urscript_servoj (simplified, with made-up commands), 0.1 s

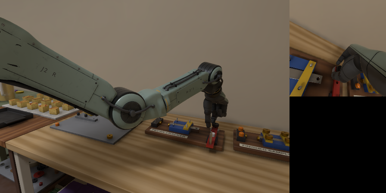R joints 33 50 59 11 -73 -17, 766 -379 64, 0 -1 -100, 96 -27 1, 17, tips 20 31 149, 20 82 150, 8 52 89, -13 49 80. Torso joints 577. Base. Camera -17 -432 362, 87 43 -24, 44 -90 0
servoj([0.5770, 0.8643, 1.0381, 0.1898, -1.2778, -0.3022])
rq_move(216)
set_thumb([0.020, 0.031, 0.149])
set_index([0.020, 0.082, 0.150])
set_middle([0.008, 0.052, 0.089])
set_ring([-0.013, 0.049, 0.080])
set_torso([0.577])
set_base([0.000, 0.000, 0.0000])

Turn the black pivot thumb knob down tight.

servoj([0.6216, 0.9042, 0.9579, 0.2214, -1.2519, -0.3521])
rq_move(218)
set_thumb([0.020, 0.030, 0.149])
set_base([0.000, 0.000, 0.0006])
